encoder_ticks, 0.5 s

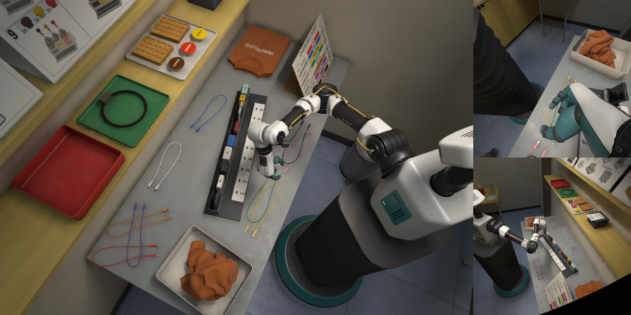R joints 1 69 121 103 -93 -5, 281 -320 229, -60 6 -80, 56 75 -37, 25, tips 15 15 124, 15 67 126, 6 43 74, -9 40 66, -21 39 60. Torso joints 441. Base. Camera 637 92 1352, -17 -42 -89, -94 33 2
2062,2836,3420,3215,985,1996,25,15,15,124,15,67,126,6,43,74,-9,40,66,-21,39,60,441,0,0,2048

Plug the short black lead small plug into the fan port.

1888,2870,3363,3185,853,1602,4,16,30,124,16,58,124,6,44,74,-10,40,65,-21,39,59,441,0,0,2048
